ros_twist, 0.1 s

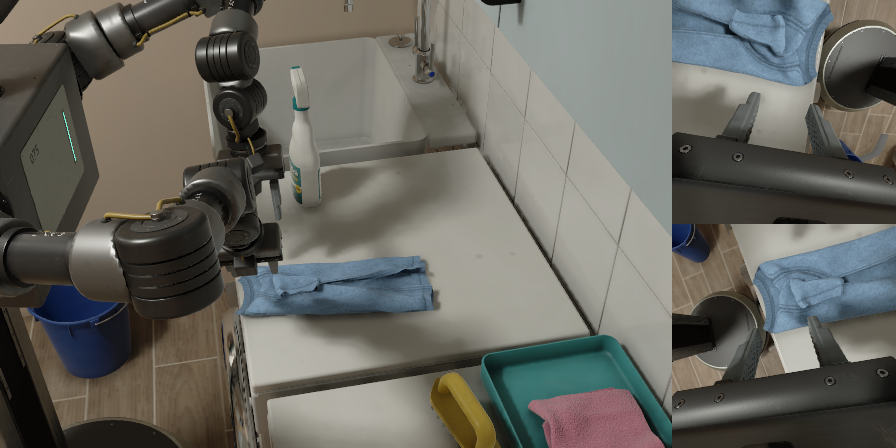R 434 -43 118, 3 47 -88, 100 6 6, 53. L 431 95 126, 9 -15 -98, -100 -6 -8, 53. Base. Camera 613 -1078 995, -3 80 -61, 100 2 -3

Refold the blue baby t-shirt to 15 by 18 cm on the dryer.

right_twist: {linear: {x: 0.000, y: 0.000, z: 0.000}, angular: {x: 0.00, y: 0.00, z: 0.00}}
right_gripper: {position: 0.053}
left_twist: {linear: {x: -0.021, y: -0.007, z: -0.013}, angular: {x: 0.03, y: 0.01, z: 0.12}}
left_gripper: {position: 0.053}
cmd_vel: {linear: {x: 0.000, y: 0.000}, angular: {z: 0.00}}
